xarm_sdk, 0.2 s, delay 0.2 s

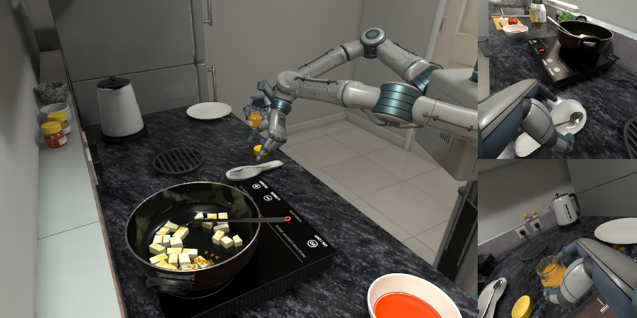R 648 -294 87, 28 82 -49, 95 -31 2, 47, tips 14 14 122, 24 76 123, 6 77 123, -8 29 64, -17 31 56. L 665 -36 91, 65 -4 -76, 23 -94 25, 44, tips 15 -4 122, 15 -91 122, 7 -36 87, -9 -32 78, -18 -32 70. Camera 720 883 592, 0 -86 -50, -100 2 -3
right.set_servo_cartesian([647.8, -294.5, 87.1, 177.8, -60.3, 73.7])
right.set_gripper_position(432)
right.move_thumb(14.4, 14.5, 122.4)
right.move_index(23.8, 76.4, 123.2)
right.move_middle(5.8, 77.2, 123.3)
right.move_ring(-8.1, 28.7, 63.8)
right.move_little(-17.3, 31.4, 56.0)
left.set_servo_cartesian([665.0, -36.5, 90.9, 162.1, -36.9, 24.9])
left.set_gripper_position(403)
left.move_thumb(15.4, -4.3, 121.7)
left.move_index(15.2, -90.5, 122.0)
left.move_middle(6.6, -36.3, 86.9)
left.move_ring(-8.5, -31.6, 78.3)
left.move_little(-18.2, -32.2, 70.3)

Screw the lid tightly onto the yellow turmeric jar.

right.set_servo_cartesian([647.7, -294.4, 87.6, 177.8, -60.3, 73.7])
right.set_gripper_position(298)
right.move_thumb(16.8, 48.4, 111.4)
right.move_index(21.9, 57.4, 120.0)
right.move_middle(5.4, 58.1, 117.5)
right.move_ring(-8.7, 29.1, 63.0)
right.move_little(-16.8, 31.4, 56.5)
left.set_servo_cartesian([664.9, -36.3, 90.8, 162.1, -36.9, 24.9])
left.set_gripper_position(774)
left.move_thumb(15.3, 9.0, 121.5)
left.move_index(22.5, -103.7, 118.7)
left.move_middle(5.8, -91.0, 123.1)
left.move_ring(-9.1, -31.2, 77.0)
left.move_little(-17.8, -32.7, 70.2)
